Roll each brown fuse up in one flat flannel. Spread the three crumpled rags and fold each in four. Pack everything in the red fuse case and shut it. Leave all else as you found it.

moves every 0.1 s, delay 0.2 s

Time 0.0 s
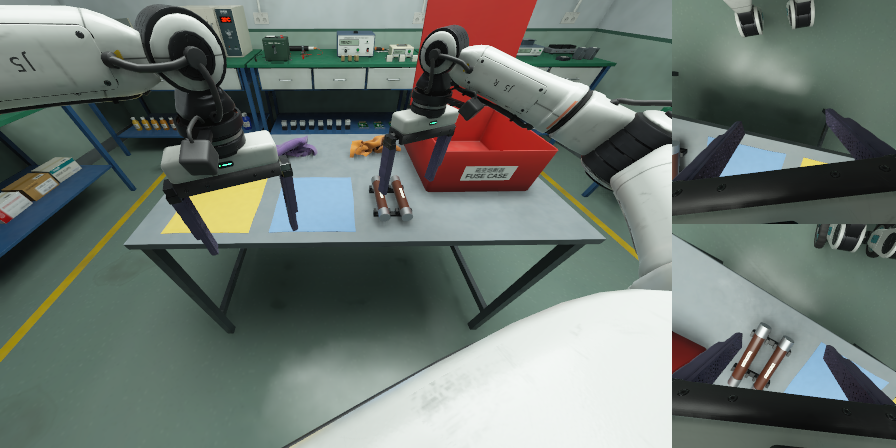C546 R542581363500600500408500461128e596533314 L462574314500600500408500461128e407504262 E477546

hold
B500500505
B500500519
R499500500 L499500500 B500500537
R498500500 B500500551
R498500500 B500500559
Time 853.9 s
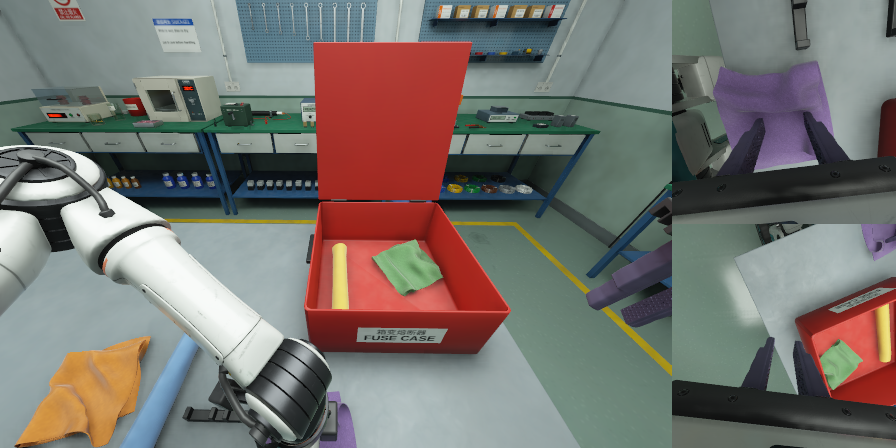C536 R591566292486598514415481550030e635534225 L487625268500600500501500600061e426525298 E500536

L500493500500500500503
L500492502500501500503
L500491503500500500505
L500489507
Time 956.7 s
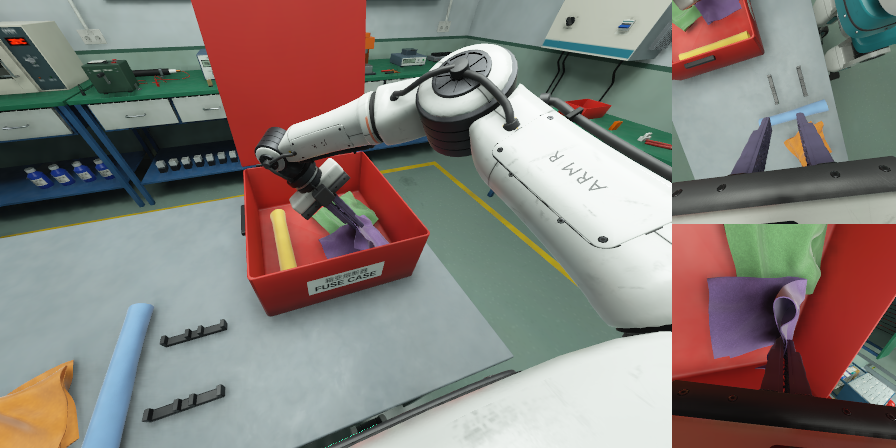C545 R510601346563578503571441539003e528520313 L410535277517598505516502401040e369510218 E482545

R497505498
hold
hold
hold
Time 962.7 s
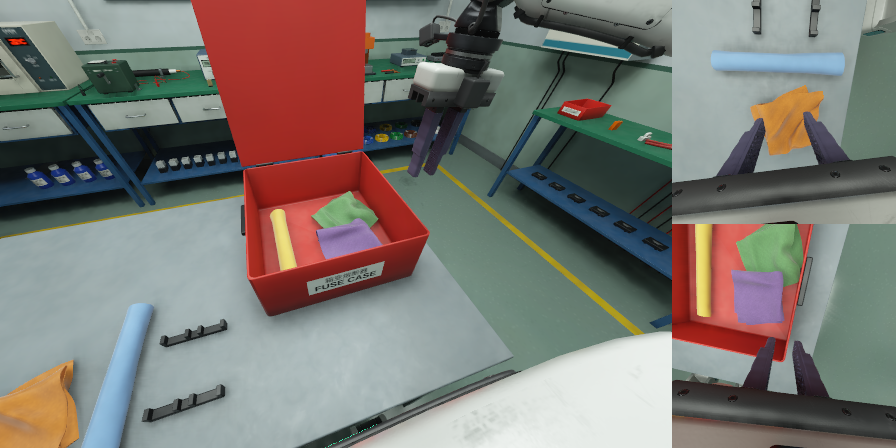C545 R546558347489599497594511532028e606507296 L376591260502600500548500412066e366533186 E482545

R534497506499501501500 L494508497500498501500
R526497504
R514498503
L500500500
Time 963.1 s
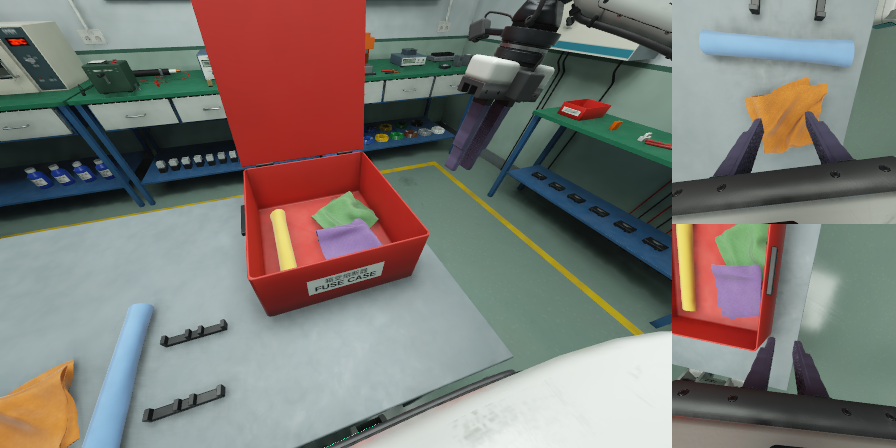C545 R562556349487599496594514530028e611511292 L373596258500600500551500414066e367533184 E482545

R500500500
hold
E502500
E518502
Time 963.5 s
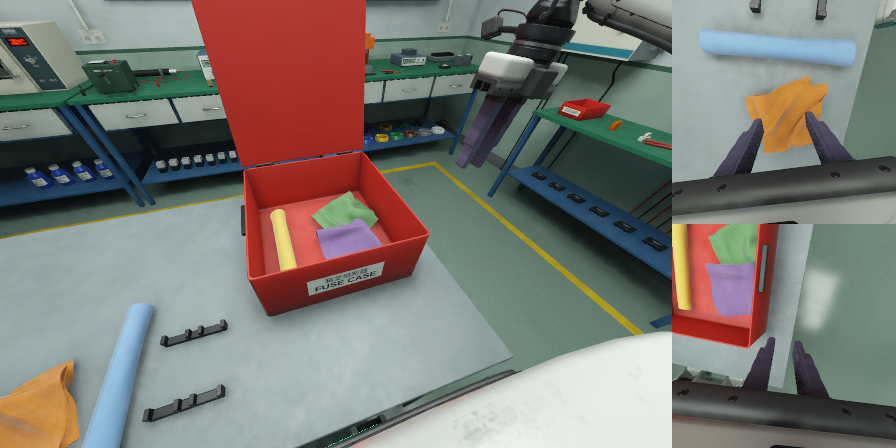C545 R565556350487599496594514530028e611511292 L373596258500600500551500414066e367533184 E482545

E547505
E581510
E608513
E620514
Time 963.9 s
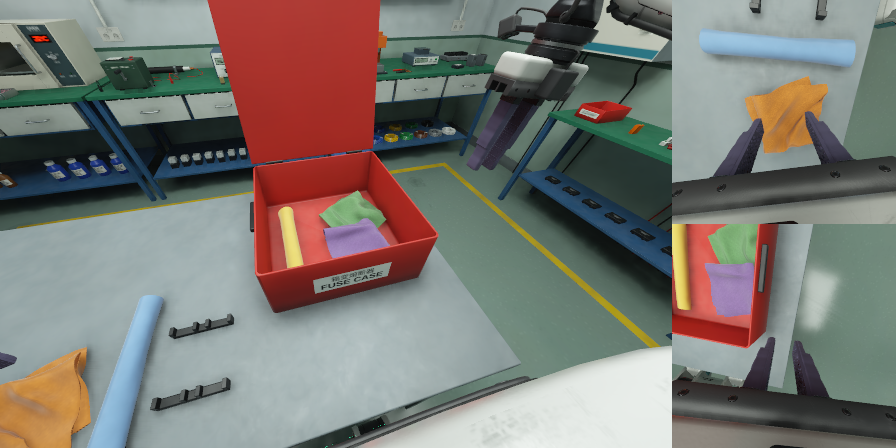C546 R578556341487599497597513519028e618510278 L377596272500600500541500409066e362533199 E489546

E614513
E591510
E556506
hold
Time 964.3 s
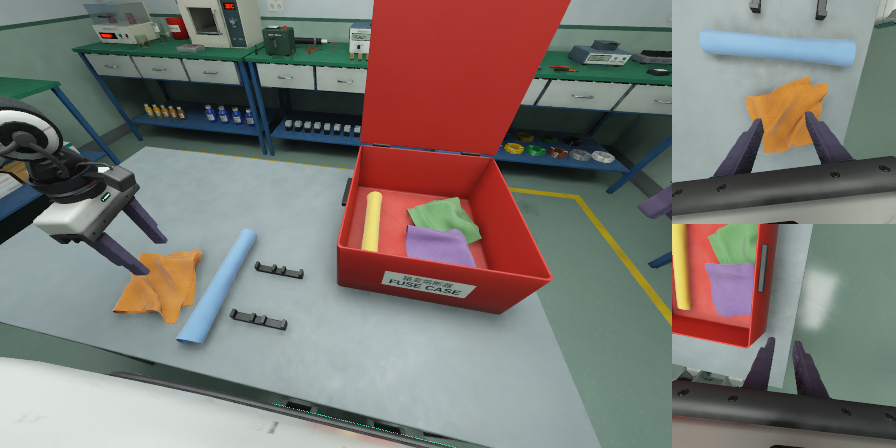C549 R622555290487599504595513470028e627509216 L413595325500600500492500400066e365532268 E517549

hold
hold
hold
hold
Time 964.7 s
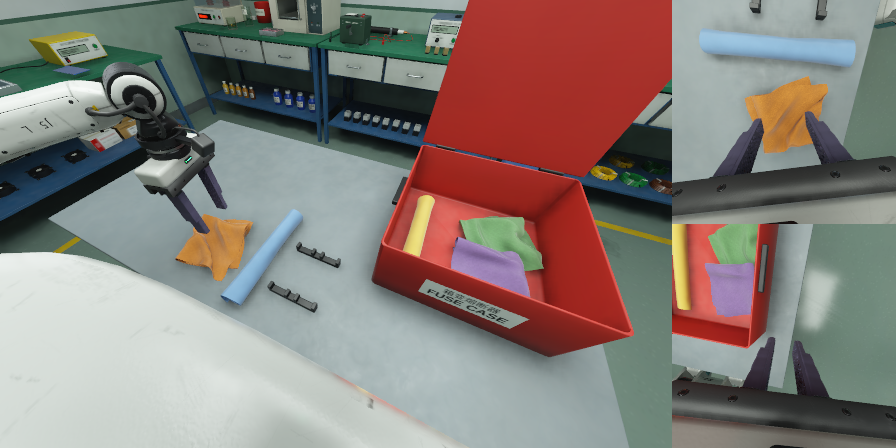C550 R629554273488599505589513457028e624509198 L427594336500600500479500402066e372532286 E525550

hold
L500501500500496500500
L499503500500492500500
L498504500500489500500
L497504499500488500503
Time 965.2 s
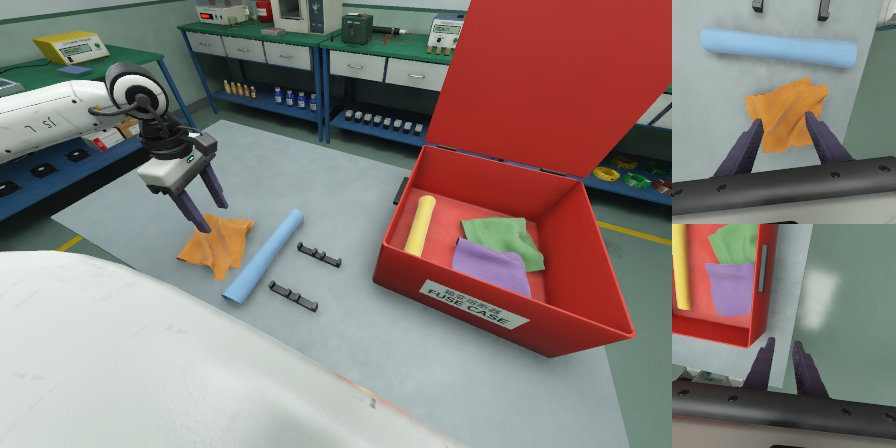C550 R629554272488599505589513457028e624509198 L427595336500600500484500401066e372532286 E525550

L497504499500487500500
L498504500500486500500
L498504500500484500500
L497504499500484500500
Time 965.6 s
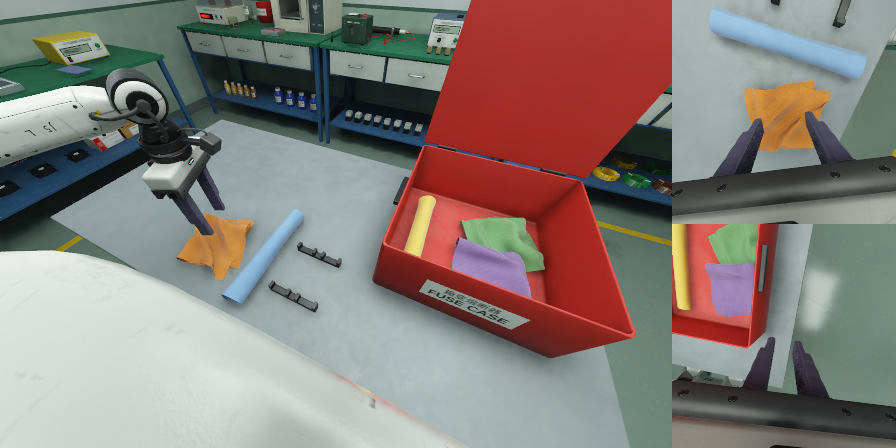C550 R629554272488599505589513457028e624509198 L426597336500600500504500400066e371532285 E525550

L497504499500483500500
L497504499500483500500
L497504500501482500500
L497505500501482500500
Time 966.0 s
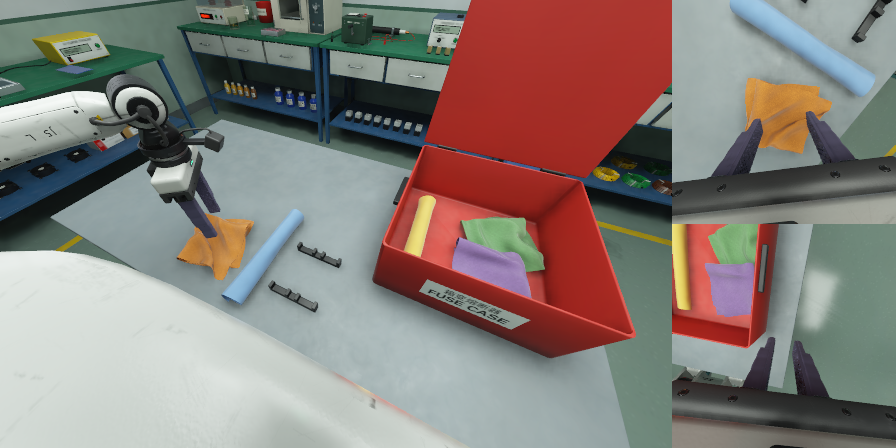C550 R629554272488599505589513457028e624509198 L425598336500600500530500405069e371532284 E525550

L497505499500482500500
L497505499500482500500
L497505500500481500500
L497505499500481500503
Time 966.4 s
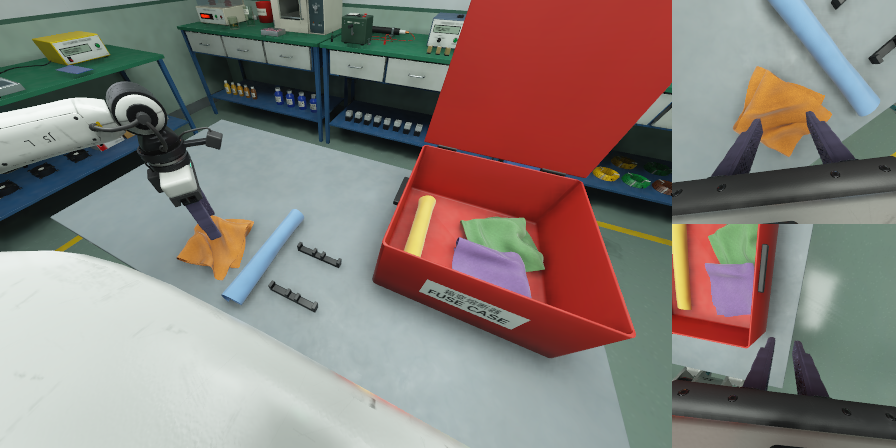C550 R629554272488599505589513457028e624509198 L423601336500600500555500417069e370532283 E525550

L497505499500482500500
L497506500500483500500e500503497
Re499498498 L497506500500483500500e499504497
L497506499500483500500
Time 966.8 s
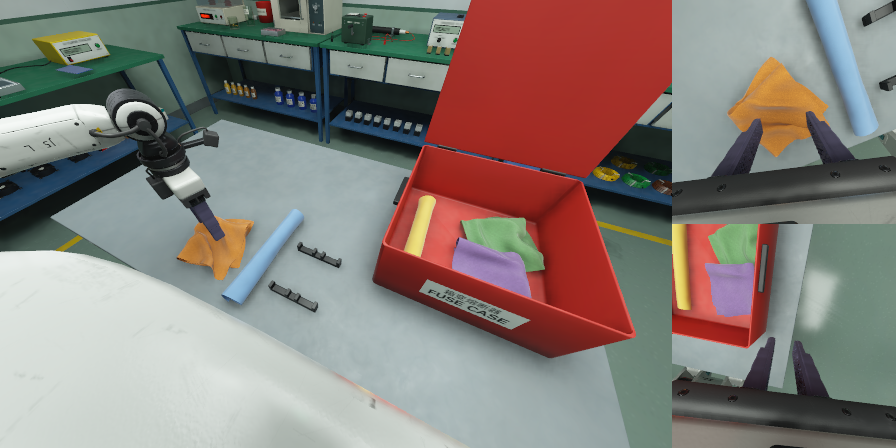C550 R630554272488599505589513457028e624509198 L422603335500600500577500436072e369532282 E525550

L497505499500484500500
L497507499500485500500
L498506500500487500500
L498506500500488500500
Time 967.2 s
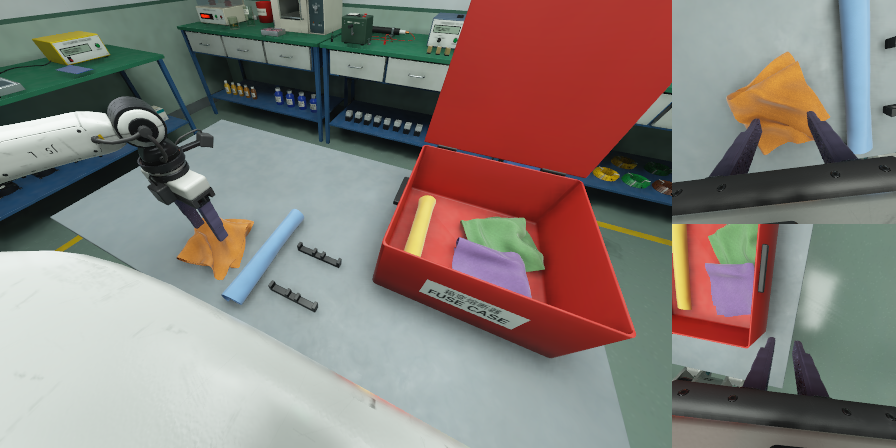C550 R629554272488599506589513457028e624508198 L421606335500600500590500457072e369533281 E525550

L498506500500488500500
L498507499500489500500
L498507499500491500500
L499506500500493500503
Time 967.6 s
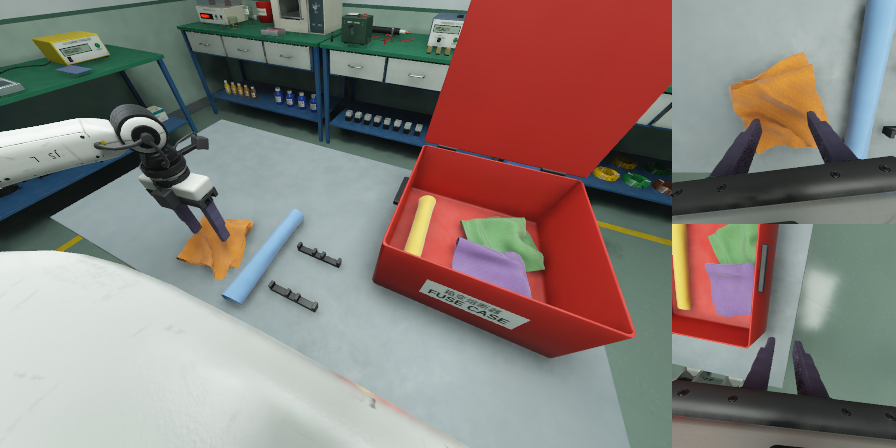C550 R629554272488599505589513457028e624508198 L420609335500600500597500474072e369533281 E525550

L499507500501495500500
L499507500501496501500
L499507499
L501508500
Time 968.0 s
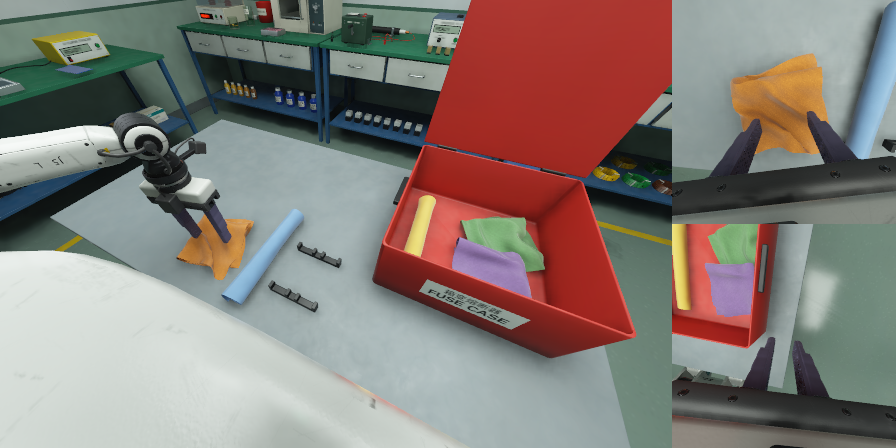C550 R629554272488599505589513457028e624508198 L419612335500600500599500483075e369533280 E525550

L501510500
L500510500
L500510500
L500509500500500499497
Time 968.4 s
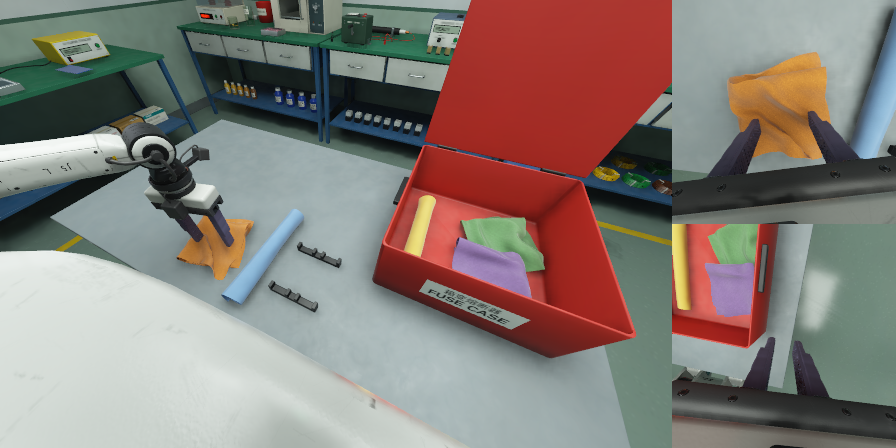C550 R629554272488599505589513457028e624508198 L419616335499600500599501483075e369533281 E525550

L500506500500500499496
L500504500500500500509
L500503500
L500503500
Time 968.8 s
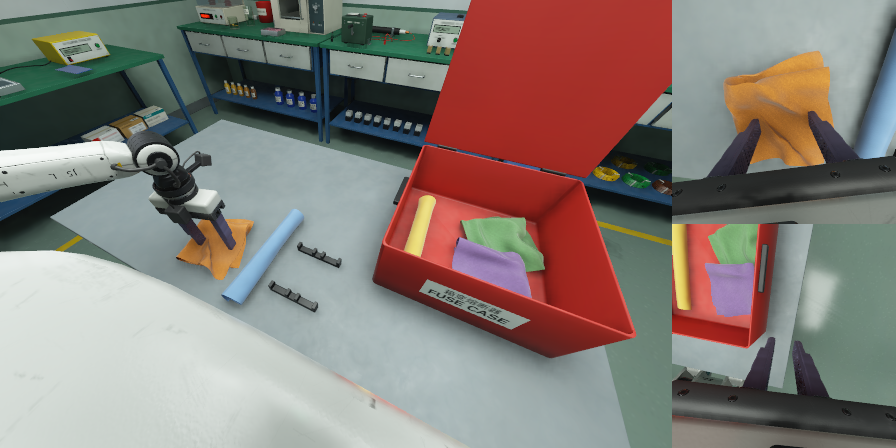C550 R629554272488599506589513457028e624508198 L419618335500600500599500483071e369533282 E525550

hold
L499502500
hold
hold
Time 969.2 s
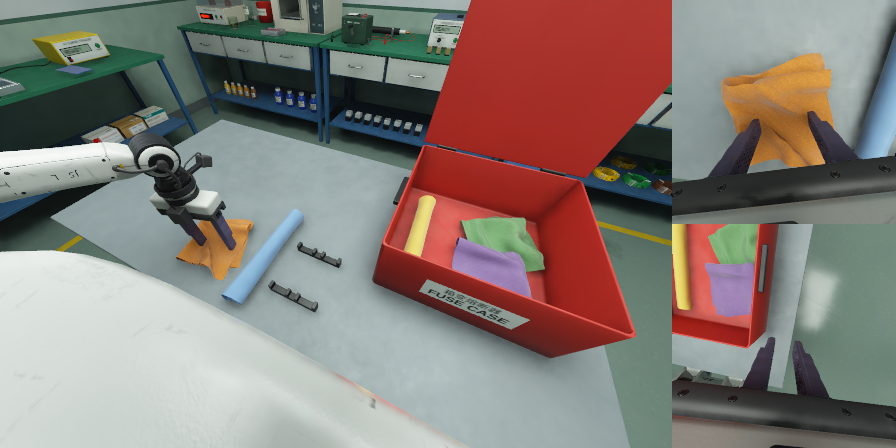C550 R629554272488599506589513457028e624508198 L419619335500600500599500483074e369533282 E525550

L497502496500501501500
L494502491500502501500
L492502488499503501500
L491502486499504501500
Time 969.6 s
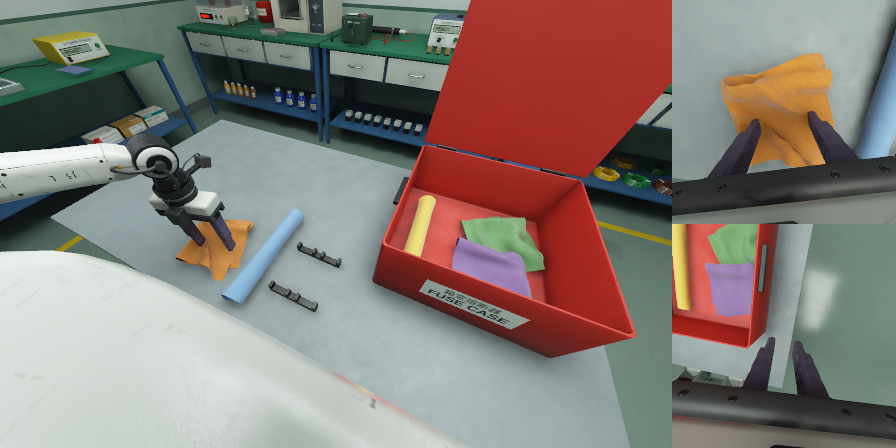C550 R629554272488599505589513457028e624508198 L418619333501600501598500482074e368533280 E525550

L490502485499504501500e495503483
L489502484500505501500e494504481
L488502483500505501500e495503480
L488502482499505501500
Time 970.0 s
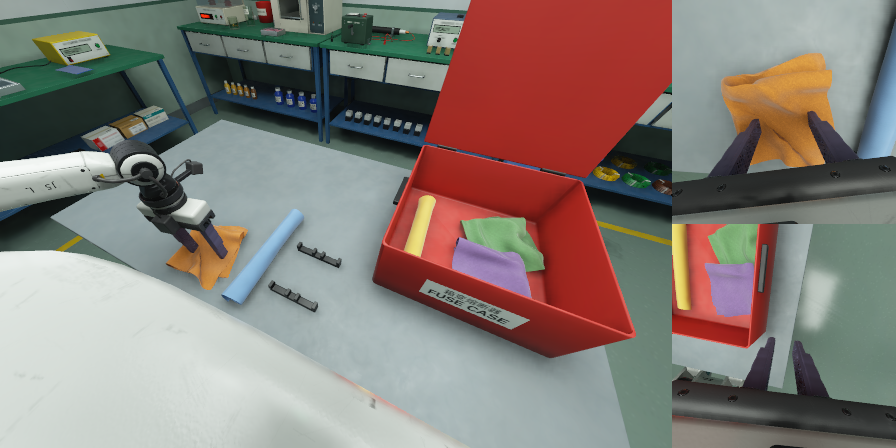C550 R629554272488599505589513457028e624508198 L415619328501600501597500476074e366534272 E525550

L488502483499505501500
L488502482499505501500
L488502482499505501500
L489502483500505501500
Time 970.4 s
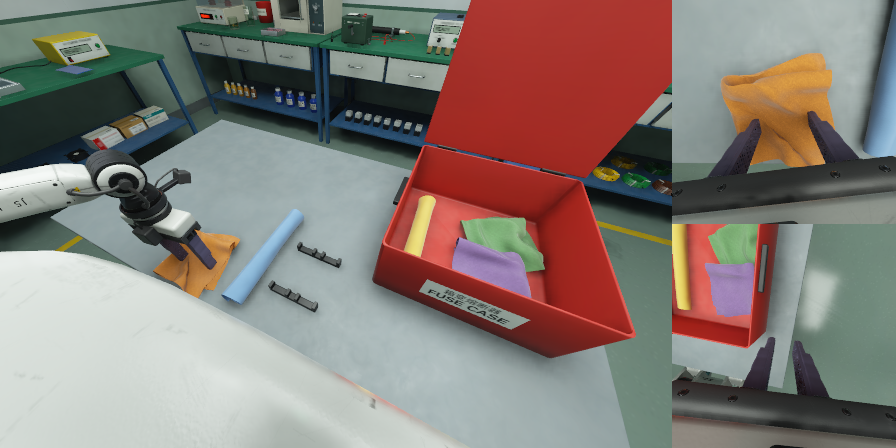C550 R629554272488599506589513457028e624508198 L410619320501600500595499469074e364534263 E525550

L489502484500504501500
L489502484499504501500
L490502486499504501500
L492502487499504501500e500503485
